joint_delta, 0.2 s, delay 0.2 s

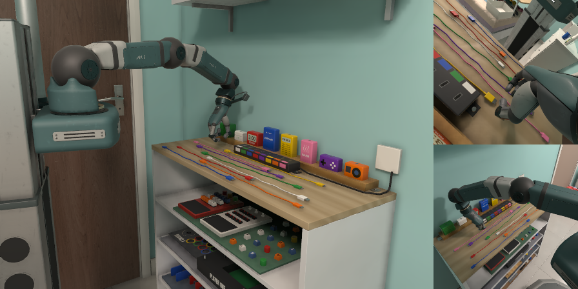R joints -36 77 37 93 -165, 561 331 42, 22 -4 -97, -90 -39 -19, 10, tips 17 29 106, 18 65 107, 6 43 74. Torso joints 712. Base. Camera 89 -1000 376, 31 92 -24, 95 -32 1

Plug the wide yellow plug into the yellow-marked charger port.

R516557430523496499t500500500i500500500m500500500 B500500500
